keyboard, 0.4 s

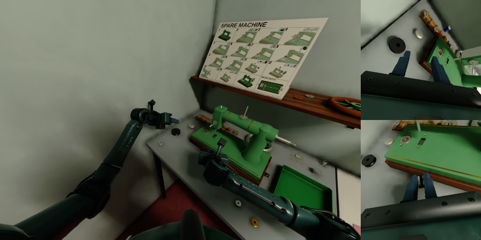R 148 468 373, 19 56 81, 97 1 -23, 15. L -41 399 522, 58 59 56, 82 -46 -36, 47. Base. Head 4 36. Camera 1345, 0 59 81, 100 0 0

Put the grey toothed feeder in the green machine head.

R> d6 r21 w56 e16 x8
